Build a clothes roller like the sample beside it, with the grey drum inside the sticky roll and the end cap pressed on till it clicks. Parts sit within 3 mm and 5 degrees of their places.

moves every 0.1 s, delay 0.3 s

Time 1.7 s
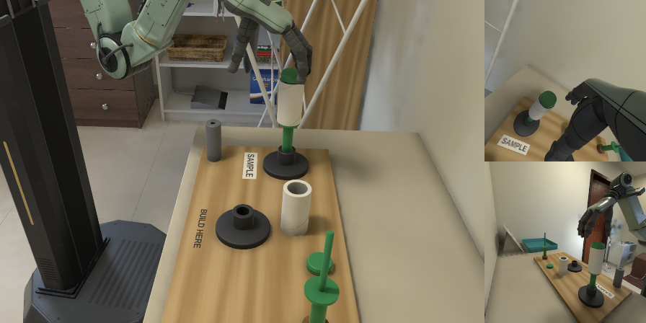C533 R509587466500600500599500483115t519487648i527625649m505626650r484626645e431593499

hold
Rm500498500
Ri497500500m500477498r500488501
Ri495500500m501448482r500451492
Ri493500499m502436455r502430465
Rm502455450r503442438
Rm502481465r503474446
Rm501496487r501495471
Rm500498492r500500491
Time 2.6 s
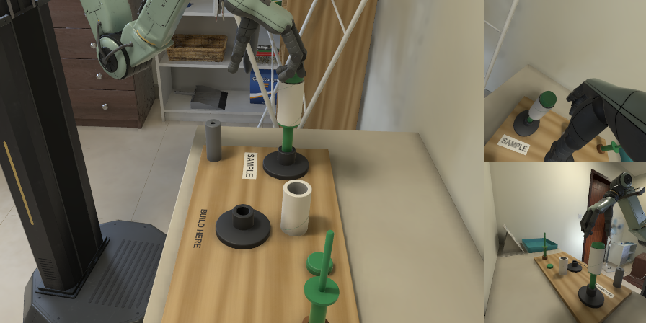C533 R509587466500600500599500483086t519487647i521622649m506562618r484562623e431593499

Ri500501500m500500494
R501500495t500503501i500497500m500500496
R502499487500501500500t500507501i500493500
R504498475500503500500t500510501i500491500
R506498461500504500500t500511500i500491500
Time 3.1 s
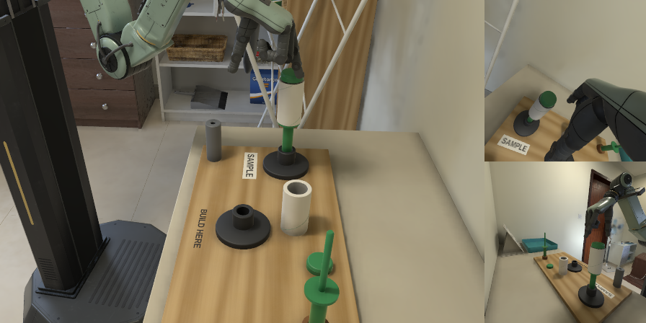C533 R509587465500600500599500483081t520487648i520621650m508553590r486549580e431593499

R508498452500505500500t500510500i500490500
R509498448500505500500t500510500i500490500
R509497447499505500500t500510500i500489500
R508497447499506500500t500511500i500490500
R508498447499506499500t500511500i500489500
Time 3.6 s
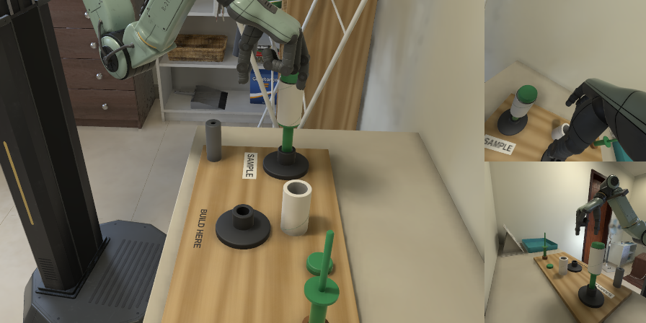C533 R513586446500600501597500476058t520502649i520605650m508553590r486549580e436588487

R509498447499506499500t500510500i500489500
R509499446499506500500t500510500i500495500
R509499447499505500500t500504500i499500500
R508499447499505499500t500509499i501489498m500500498r500500499
R508500447498506499500t500499500i500498500m500500499r500499500
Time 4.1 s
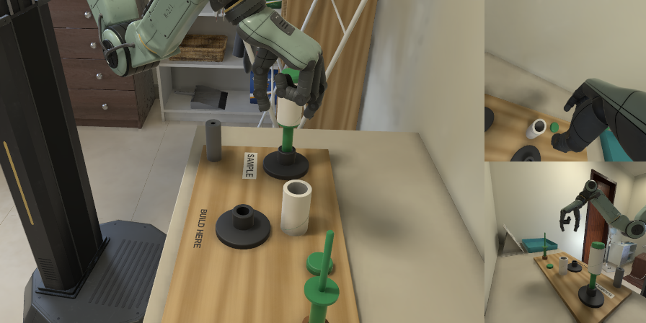C533 R517585417500600501594501466033t520519649i520589650m508553590r486549580e443578472

R509501447498506500500t500502500i500499500m500500501r500500501
R509501447499506500500t500506499i500496499m500500501r501500500
R509502450499505499500t501519496i502483496m500500497r500500497
R508504454498505499500t499500500i500501500m500500501r499500500
R507504458498505499500i499508502m500500501r500500501
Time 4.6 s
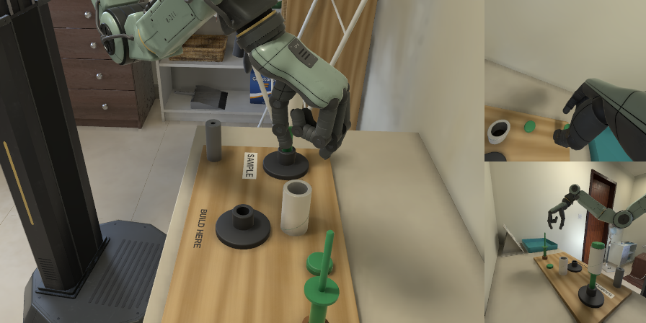C533 R522586387499600501590501457025t520524649i520585650m508552589r487548580e448563456

R506506464498504499500t499490502r500500502
R505508472
R504508483499502500500
R503507492
hold
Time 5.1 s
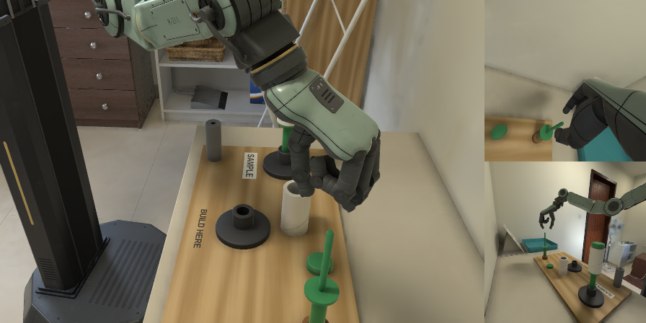C533 R525589364499600501587501450023t519526648i520585650m508552590r487548580e451547444

hold
hold
R500500500
R500502500t501503500i500497500
R500506500t500507500i500493500
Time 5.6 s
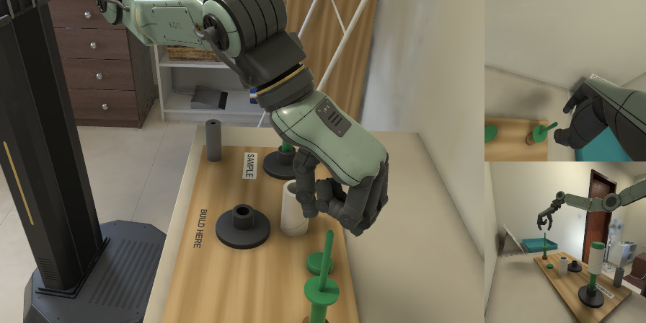C533 R526591361499600500586501449024t519526649i520586650m508552590r487548580e452545443

R501512501t500510500i500494500
R501520501t500504500i500494500
R501524502t500504500i500494500
R501522501t500503500
R500518500t500504500i500497500
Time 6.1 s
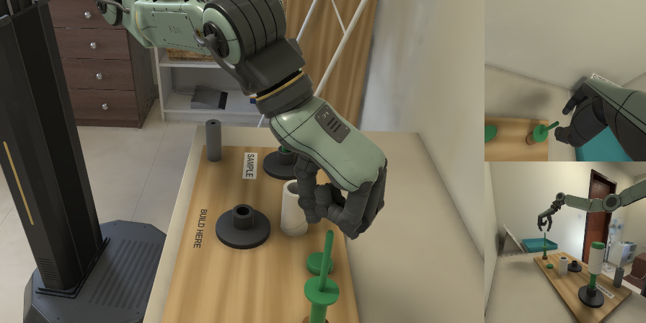C533 R527595360499600500586501449013t519533649i520580650m508552589r487548580e451545443

R499512500t501503499i501495499m500500499r500500499
R499507501t500501500i500500499m500500501r500501500
R500503501i500501500m500500501r500501500
Rr500500501
hold
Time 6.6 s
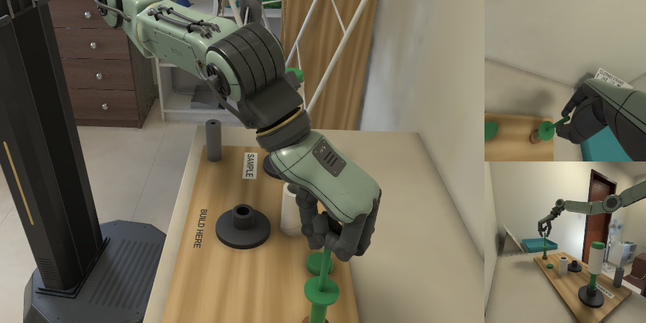C533 R527605361499600500586501449005t520538648i521572650m508552589r486548579e451546444

Rt500502500i500498500m500500499
Rt500505500i500495500
R500500500t500505500
Rt500505500i501495500
Rt500504500i501495500
Rt500502500
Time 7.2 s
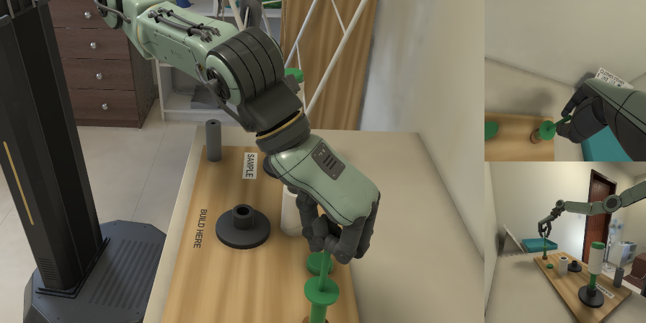C533 R527605361499600500586501449003t520540649i521572650m508552589r487548580e451546444

Rt500504498i500496498r500500499
Rt501509497i501492497m500500497r500500496
Rt502513495i502488495m500500496
Rm500500496r500500496
Rm500500496r500500497
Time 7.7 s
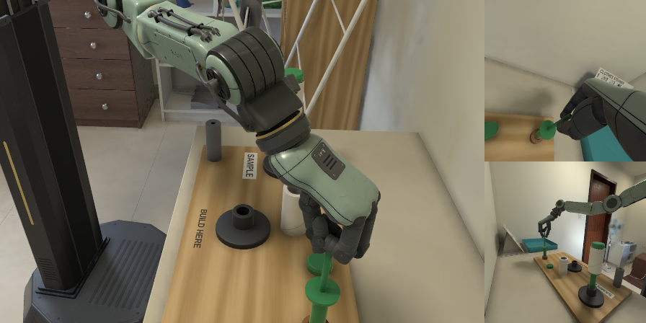C533 R527605361499600500586501449000t519543649i522568650m508552589r487549580e451546444

Rm500500496r500500497
Rm500500496r500500497
Rm500500496r500501497
hold
R500497500m500500497r500501497
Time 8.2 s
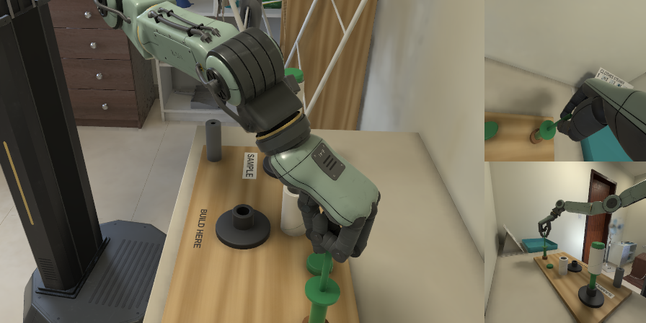C533 R527605361499600500586501449000t520544648i522567650m508553582r487549574e451546444

R500491500t502512497m500500497r500501497
R500483501
R499473503m500501498r500501498
R497468506
R494472514500501500500
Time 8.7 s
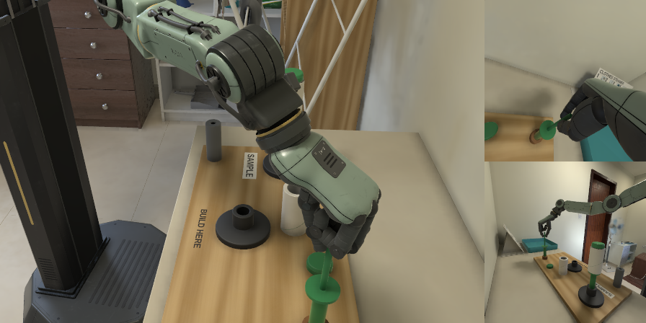C533 R527603361500600500586500449000t519544648i522567650m508553577r486550569e451547444

R490480521500502500500
R488484525501503500500
R487486529501503500500
R486489532501503501500
R483491536501503501500
